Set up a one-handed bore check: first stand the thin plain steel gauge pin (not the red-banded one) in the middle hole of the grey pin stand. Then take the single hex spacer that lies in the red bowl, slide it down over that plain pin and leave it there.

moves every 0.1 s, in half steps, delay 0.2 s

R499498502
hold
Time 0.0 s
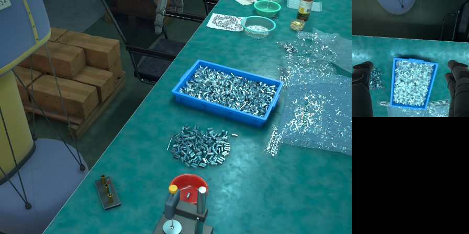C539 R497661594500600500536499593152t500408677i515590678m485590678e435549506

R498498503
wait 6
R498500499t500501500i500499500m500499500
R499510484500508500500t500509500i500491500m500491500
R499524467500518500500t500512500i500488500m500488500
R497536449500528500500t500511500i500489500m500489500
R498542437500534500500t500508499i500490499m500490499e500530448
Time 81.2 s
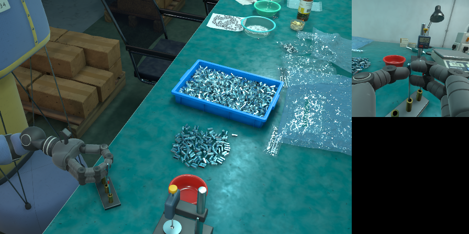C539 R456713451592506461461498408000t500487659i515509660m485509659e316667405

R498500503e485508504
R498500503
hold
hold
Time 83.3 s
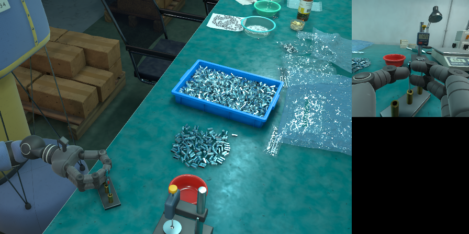C539 R455718450592502461461501408000t500487659i515510660m485509660e311675408

R496504499e487508505
R494510501501500496500e483516507
R494514501501500496500e486520510
R496512502502500494500e489518509
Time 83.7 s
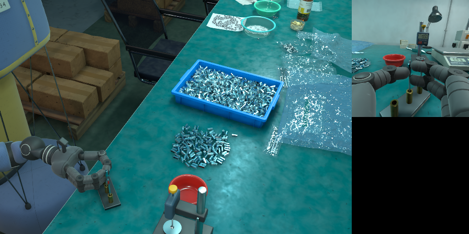C539 R455719450592502461461502408000t500487659i515510660m485509659e310676408

R496512502e489516509
R498510503e488514506
R499506502e488512506
R499502502
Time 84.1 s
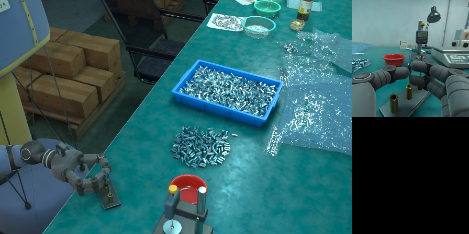C539 R454722450592499461461504408000t500487659i515510660m485509659e308680410

R499500502
R499500504
R499498504501500498500
hold
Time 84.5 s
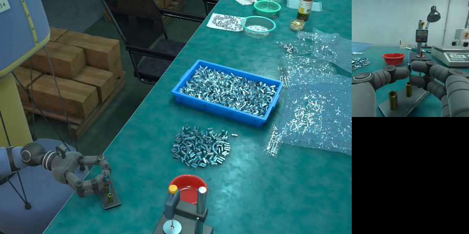C539 R454724450592499461461504408000t500487659i515510660m485509659e306682411

hold
hold
Ri500499500
Rt500499500i500501500m500501500
Rt500497500i500503500m500503500
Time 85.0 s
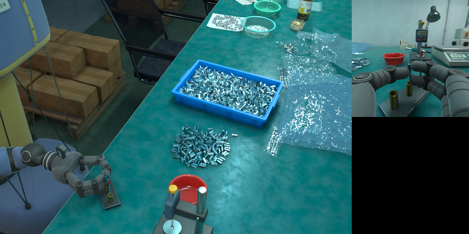C539 R454724450592499461461505408000t500487659i515510660m485509659e306682411

Rt500496500i500504500m500504500
Rt500492500i500509500m500508500
Rt500492500i500510500m500510501
hold
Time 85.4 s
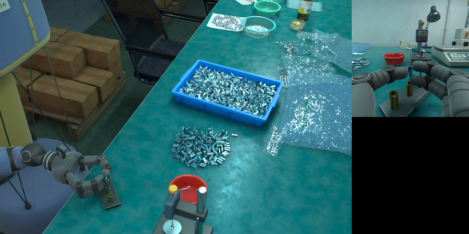C539 R454724450592499461461505408006t500484659i515513660m485512659e306682411

Rt500498500
Rm500502500
hold
hold
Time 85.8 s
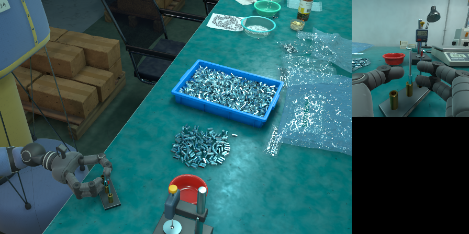C539 R454724450592499461461505408022t500477659i515522660m485521660e306682411

Rt500499500i500501500m500501500
R491496506
R480494511
R467488516e472496502
R460478518e458498505
R461462517e448498508
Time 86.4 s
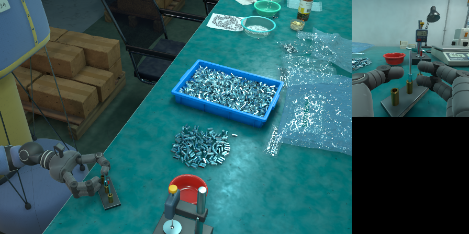C539 R451723451592499461461505408023t500476659i515522660m485522660e305682411

R467446516e454488502
R472438515497500500500
R475436514t500496500i500504500m500504500
R467442516497500500500t500487502i500512500m500512500
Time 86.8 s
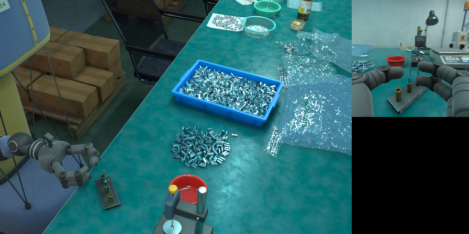C539 R443715454592499461461505408024t500476659i515523660m485522660e296682412

R458450522497500500500t500485507i500520512m500520512e462484502
R452462523496502502500t500482515i500515514m500515514e451498510
R452474523496502502500t500489513e455502512
R462482520496500499500t500494508i500505506m500505506e460500511
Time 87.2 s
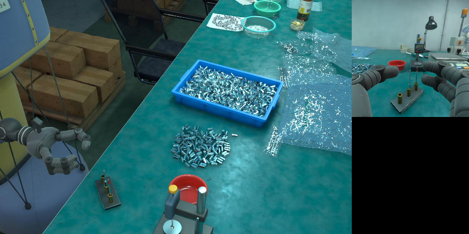C539 R436704457592500461461502408051t500464664i515537667m485537667e291677412

R472486515t500498503e466500510
R484492508498500499500t500498501i500503502m500503502e477500508
R494496505t500500499e492496501
R499498504t500499500e498494499
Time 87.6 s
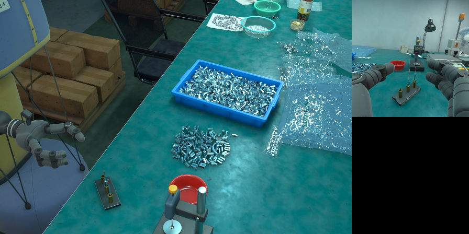C539 R428701461592500461461500408068t500454675i515545676m485545676e282678414

hold
hold
hold
hold
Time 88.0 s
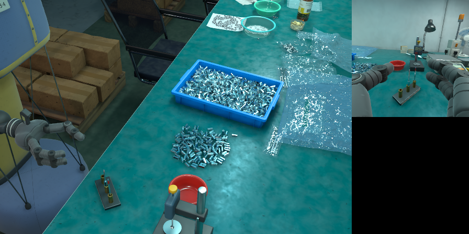C539 R428701461592500461461500408070t500453675i515546677m485546676e282679415

hold
hold
hold
hold
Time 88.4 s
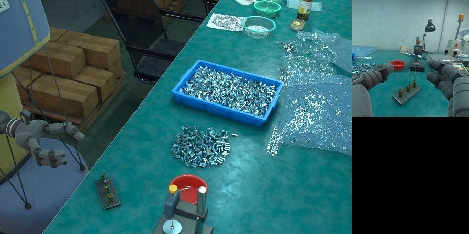C539 R428701461592500461461500408070t500453675i515546677m485546676e282679415

hold
hold
hold
hold
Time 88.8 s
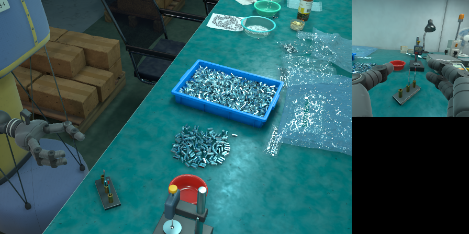C539 R428701461592500461461500408070t500453675i515546677m485546676e282679415

done
